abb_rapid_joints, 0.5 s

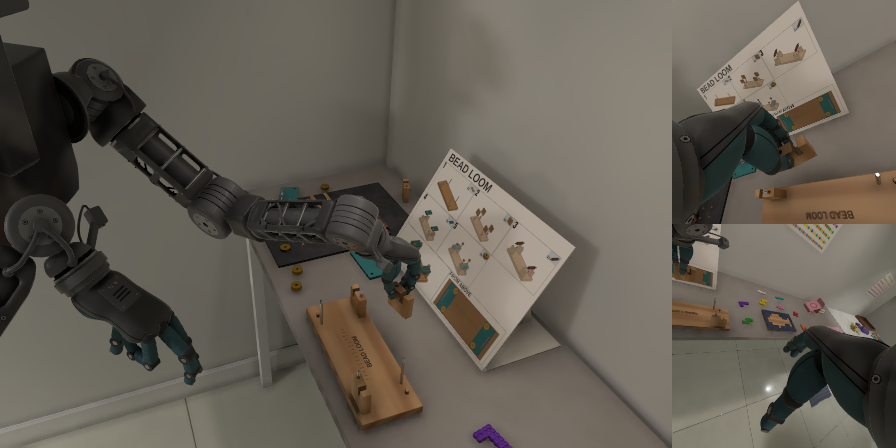R joints 45 42 -39 138 40 -110 60, 433 -155 298, 0 0 -100, 100 0 0, 96, tips 15 -12 123, 24 105 124, 6 106 125, -10 40 66. L joints 42 7 -22 75 -18 -101 66, 663 255 156, -1 3 -100, -54 -84 -2, 12, tips 15 -34 125, 24 -60 126, 7 -61 125, -11 -43 56. Torso joints 410. Base. Camera 836 -563 866, -28 78 -56, 94 35 0
T_ROB_R: MoveAbsJ [45.3,42.3,-39.2,138.1,40.2,-109.9,59.7], vmax, fine, tool0;
T_ROB_R: g_MoveTo 96.0;
T_ROB_R: Set_thumb [15.0,-12.3,123.0];
T_ROB_R: Set_index [23.7,105.4,124.3];
T_ROB_R: Set_middle [6.1,106.3,125.3];
T_ROB_R: Set_ring [-10.2,40.0,66.4];
T_ROB_L: MoveAbsJ [42.1,6.7,-21.5,74.9,-17.9,-101.4,65.6], vmax, fine, tool0;
T_ROB_L: g_MoveTo 11.5;
T_ROB_L: Set_thumb [14.9,-33.8,124.8];
T_ROB_L: Set_index [23.8,-59.7,125.6];
T_ROB_L: Set_middle [6.5,-60.9,124.6];
T_ROB_L: Set_ring [-10.8,-43.0,55.8];
Set_torso [409.6];
Set_base [0.0,0.0,0.0];

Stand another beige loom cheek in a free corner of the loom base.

T_ROB_R: MoveAbsJ [45.4,42.1,-39.2,138.1,40.2,-109.9,59.8], vmax, fine, tool0;
T_ROB_R: Set_thumb [14.9,-12.0,123.1];
T_ROB_R: Set_index [23.1,105.6,124.3];
T_ROB_R: Set_middle [5.9,106.3,125.3];
T_ROB_R: Set_ring [-10.2,40.0,66.3];
T_ROB_L: MoveAbsJ [50.0,-1.6,-27.4,60.1,-16.2,-93.3,65.5], vmax, fine, tool0;
T_ROB_L: g_MoveTo 0.0;
T_ROB_L: Set_thumb [17.0,-45.8,120.8];
T_ROB_L: Set_index [22.8,-52.9,123.6];
T_ROB_L: Set_middle [6.2,-56.5,122.7];
Set_base [0.1,0.1,0.0];
